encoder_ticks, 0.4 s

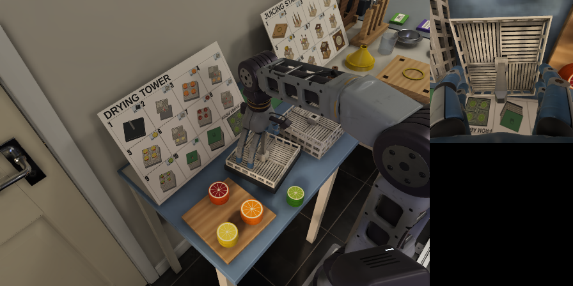R joints 12 -4 109 0 74 -111, 678 -82 872, 0 0 -100, -15 99 0, 126, tips 18 -75 146, 18 74 147, -18 74 147, -18 -74 147. Torso joints 79. Camera 301 393 1538, 52 -44 -73, -71 -70 -9
2186,2005,3291,2047,2893,786,126,18,-75,146,18,74,147,-18,74,147,-18,-74,147,79

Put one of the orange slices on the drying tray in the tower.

2186,1999,3241,2047,2949,787,106,18,-59,147,18,61,147,-18,62,147,-18,-61,147,79
